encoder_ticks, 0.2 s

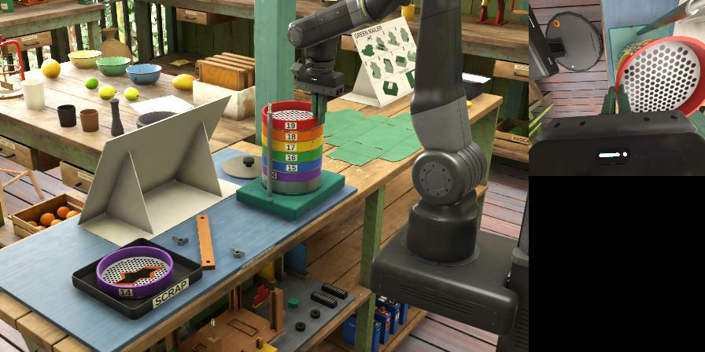R joints 9 18 97 0 65 84, 434 -129 250, -1 0 -100, 100 -7 -1, 4. Torso joints 528. Camera -261 1218 796, 49 -77 -42, -84 -54 0
2156,2253,3153,2046,2789,3009,4,528

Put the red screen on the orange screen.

2155,2254,3158,2046,2780,3009,0,528
